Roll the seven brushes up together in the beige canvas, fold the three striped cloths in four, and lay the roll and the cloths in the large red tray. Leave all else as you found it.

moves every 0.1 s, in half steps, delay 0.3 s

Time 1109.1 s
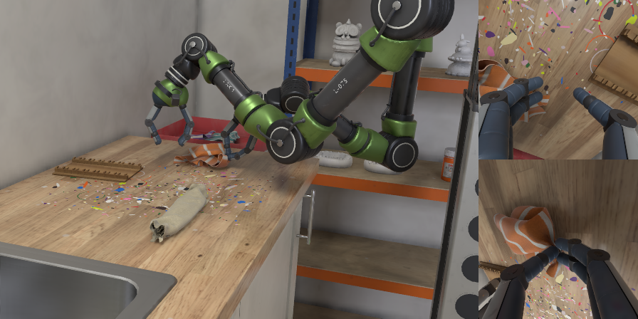C515 R499593607459590513586543473000t500492645i512505647m488504646e611589618 L458583598500600500402500483042t500530645i512471647m488471647e534568551

L495522520502506504500
L499512510
hold
hold
hold
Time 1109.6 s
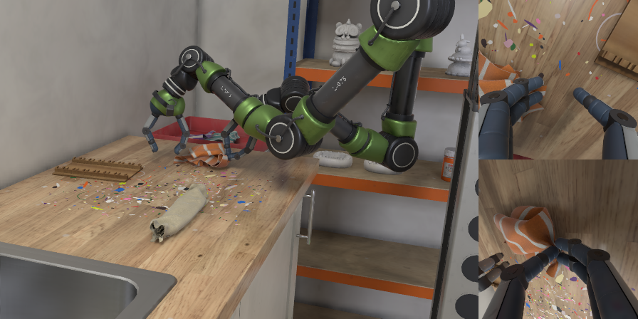C515 R499593607459590513586543473000t500492645i512505647m488504646e611589618 L455591607498600501401498490042t500530645i512471647m488471647e534566554

hold
L498504500
L494510502
L490518503
L490524505
L496526504
L502524506
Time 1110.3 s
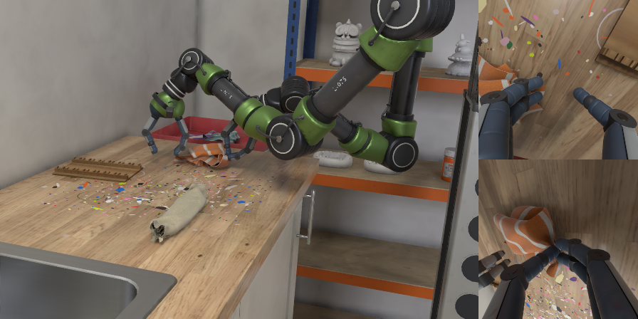C515 R499593607459590513586543473000t500492645i512505647m488504646e611589618 L455592607497600501401497490042t500530645i512471647m488471647e534567554

L508520505
L510516505
L510512503
L506508502
hold
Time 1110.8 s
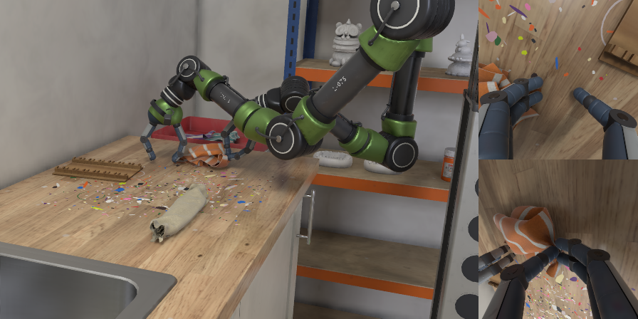C515 R499593607459590513586543473000t500492645i512505647m488504646e611589618 L454597609497600501401497490042t500530645i512471647m488471647e534567554

hold
R506500498
R510500499
R518498499
R522498499
